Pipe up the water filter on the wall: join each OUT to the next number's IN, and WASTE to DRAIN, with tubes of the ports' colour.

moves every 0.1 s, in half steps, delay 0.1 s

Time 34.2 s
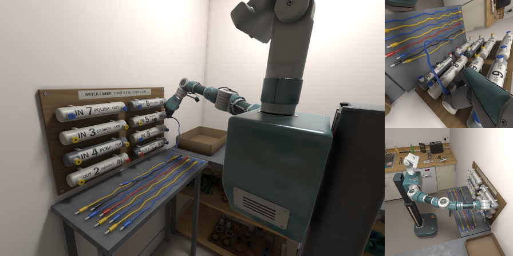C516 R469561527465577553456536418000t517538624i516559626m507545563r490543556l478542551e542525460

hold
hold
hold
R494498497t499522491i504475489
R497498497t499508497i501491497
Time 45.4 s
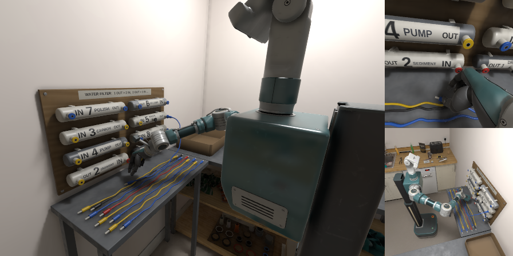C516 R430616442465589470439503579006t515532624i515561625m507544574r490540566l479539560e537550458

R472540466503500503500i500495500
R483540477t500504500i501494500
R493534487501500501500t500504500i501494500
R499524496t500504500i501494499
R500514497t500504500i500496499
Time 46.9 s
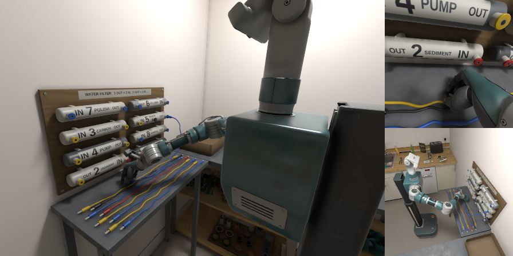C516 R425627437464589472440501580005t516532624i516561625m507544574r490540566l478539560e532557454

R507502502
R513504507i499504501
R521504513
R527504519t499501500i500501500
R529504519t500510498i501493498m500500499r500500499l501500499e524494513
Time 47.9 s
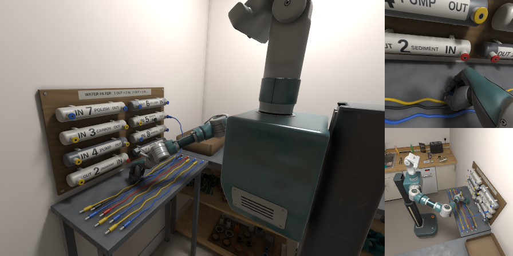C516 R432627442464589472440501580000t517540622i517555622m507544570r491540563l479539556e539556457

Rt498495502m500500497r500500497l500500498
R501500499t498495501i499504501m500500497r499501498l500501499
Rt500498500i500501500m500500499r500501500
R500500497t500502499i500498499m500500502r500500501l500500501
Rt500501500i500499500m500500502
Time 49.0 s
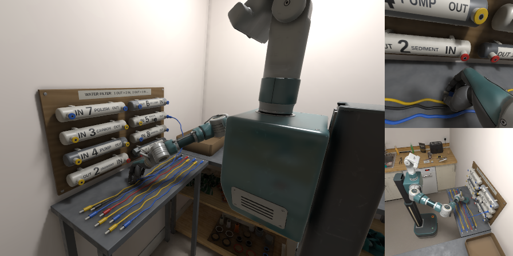C516 R432627442464589472440501580001t517536622i516560623m507544568r491540561l479540555e539555457

hold
R501494499
R501484499
R503470500t499496501i499501501m500500502r500500502l500500501
R507458502t499495501i499503501m500499503l500500502
R514454509t499494501i499503501m499499504r500500502
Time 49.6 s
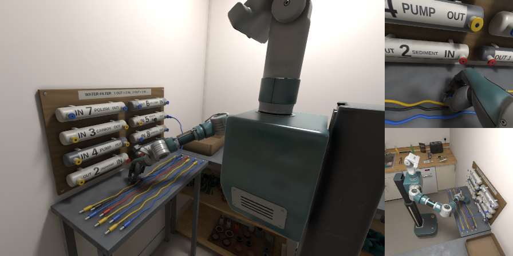C516 R432623443464589472440501580004t517534623i516561624m507544570r491540562l479540555e540554458

R522456515499498499500t499496501i500503501r500500502l500500502
R524464516496498499500t499497501i500502501m500500502r500500502l500500502e524468513
R520470515m500501502
R514480509499500499500i499501500r499500502l500500502
hold
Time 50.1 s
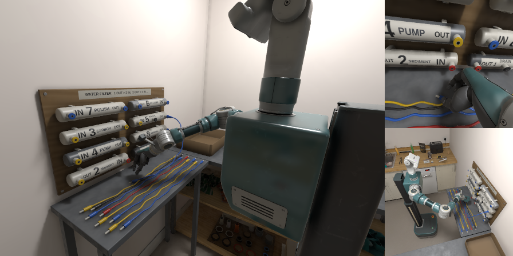C516 R437613447464588470439502579011t515528624i516565625m506543574r491540565l478539558e546546461

hold
hold
R489508488t500506500i501496500
R478518480501500501500
R465530472t500506500i501496500
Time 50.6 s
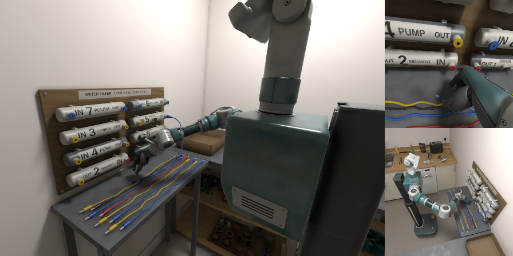C516 R436614446465589470439503579008t515531625i516564625m506544574r490540566l478539560e546546461

R462538470503500503500t500505500i500496500
R469542474t500505500i500496500
R482542481t500505500i500496500e473526484
R490532490501500501500t499505500i500496500
R499524496t499505500i500496500
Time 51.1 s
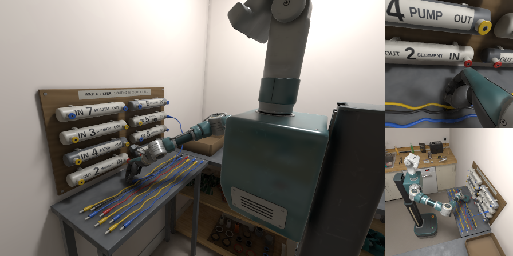C516 R428624440464588471439501579000t515539625i516558625m506544574r490540566l478539560e537554457

Rt500504500i501495500
Ri500495500
R500500497t500503499i500497499
Rt500506498i501494498m500500498r500501498l501500498
Rt500508497i501492497m500500497
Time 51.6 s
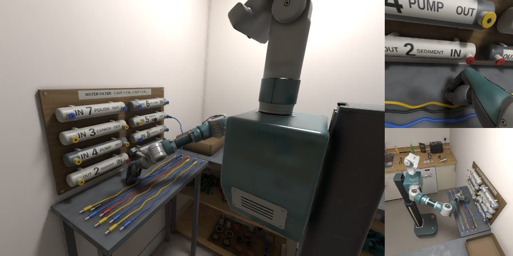C516 R428627440463588471439500579000t515542625i516553626m506544574r490540566l478539560e536556456

Rt501506498i501495498
R500502497t500499499i500503500m500499500
Rt500491499i498514501m500500502r500500502l500500501
R501502496t500488499i498516501m500500503
Rt500488500i499511499m500500502
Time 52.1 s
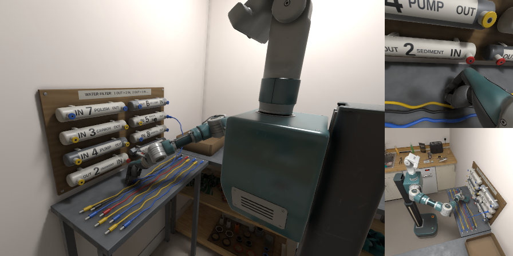C516 R428627440463588471439500579000t515537624i516556626m506544573r490540565l479540558e536556456

R501502499500500500500t500494500i499508499l500500501
R504502501i499505499
R508502506i499504500
R515502510t499501500
R522502515t500510498i501493499m500500498r500500499l501500499
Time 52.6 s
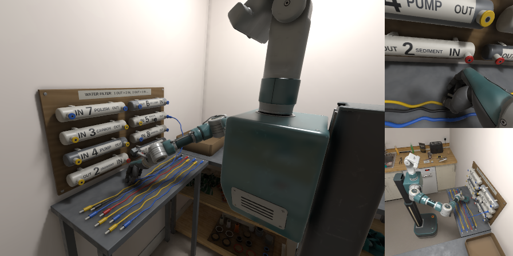C516 R429627441463588471439500579011t516529624i515566625m506544575r490540566l478540560e537556456

R528502518t501519494i503483495m500500497r500500497l501500497
R528502520t502526490i504475490m500500497
R522500515t501516494i502485494m500500497r500500497l501500497
Rt500505499i501496499m500500497r500500497l501500498
R504500499t499495502i499504502m500500497l500500498
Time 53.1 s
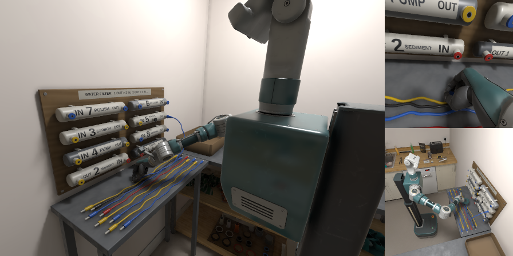C516 R436627446463588471439500579000t516541621i516556623m506544570r490540562l479540556e544556459

Rt499493502i499506502m500500497r500500497l500500498
R501500499t499496501i499503501m500500497l500500498
Rt499494501i499503501r500501499l500501499
Rt499493501i499504501m500500501l500501501
Rm500500502r500501501l500500502
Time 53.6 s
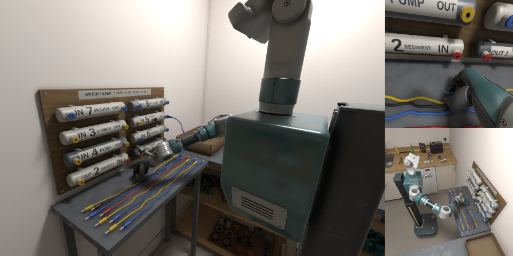C516 R436627446463588471439500579001t516536623i516559624m507544566r490540559l479540554e544556459

R500500497t499494501i499505501m500501504r500500504
Rm500501504r500499504l500500502
Rt500496501i500504501r500499505l500500502
Ri500504501m500500502r500500502
R500500497t499496501m500500502r500500502l500500502
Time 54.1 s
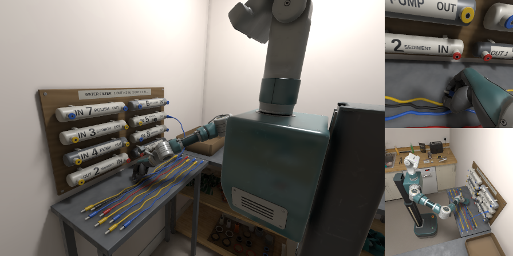C516 R436627446463588471439500579009t515530624i516563625m507545571r490540565l478540557e544555459

R500492497i499504501e499488501
R501480499t499497501
R503464500t500499500i499501500m499499501l501499502
R510456504499500499500t500501500i500499500
R518454513m500499501l501499501
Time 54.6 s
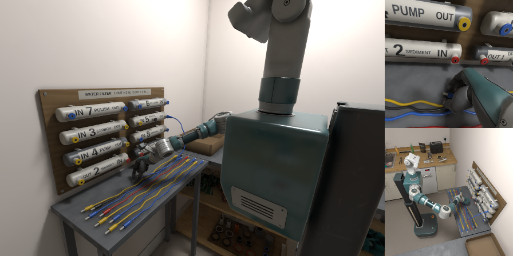C516 R436622446463588471439501579014t515527625i515567626m506544574r490540566l479540559e544552460

R525456517497500497500i500499500
R524466516
R517476512497498500500e518478507
R508486506
R501494499499500499500
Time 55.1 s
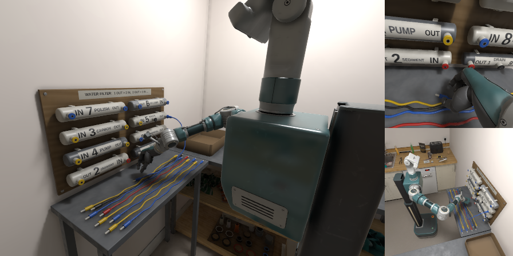C516 R442613451464588469439503579012t515528625i515566626m507543574r490540566l479539560e551545463

hold
hold
R497512497503498500500
R493526498504496501500
R487538498504494501500
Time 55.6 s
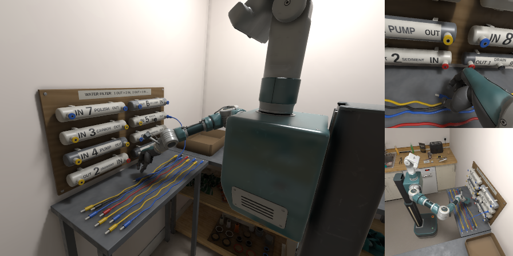C516 R441615450465588469438503578012t515528625i515566626m507543574r490540566l479539560e550545463

R486542500504494501500
R490542498504496501500
R494536497
R499526499e493512496
R501520499
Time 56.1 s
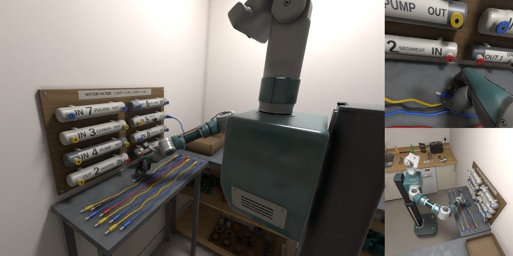C516 R438625451466589470435501576012t515528625i515566626m507543574r490540566l479539560e547552461

hold
R501510496501500499500t499501500
R499510496
hold
Rt498501499
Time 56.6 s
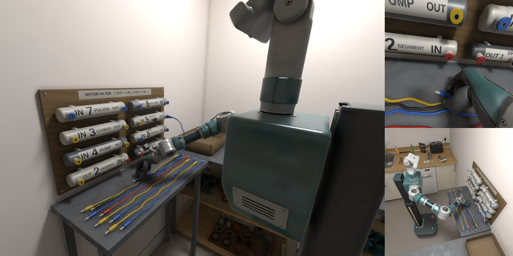C516 R439626451466589470435501576012t517528625i515566626m507543574r490540566l479539560e546552461

R499508496t498506500i501493500
R499506496t499505500
R500504497t499500500i501493500
Ri500493499
Ri501493499
Ri501494500
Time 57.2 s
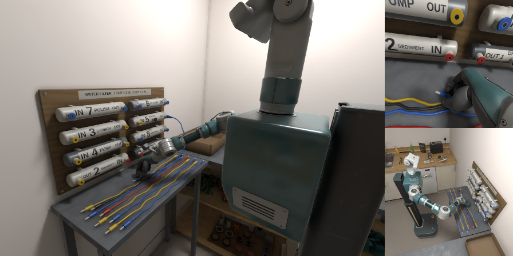C516 R439626451466589470435501576008t516527625i516558626m507543574r490540566l479539560e546552461

Ri501496500
Rt499500500i501495499
Rt499504500i500497499
Rt500509498i501492497m500500498r500501499l500500499
R500504494t500516496i502487495m500500497r500500497l500500497
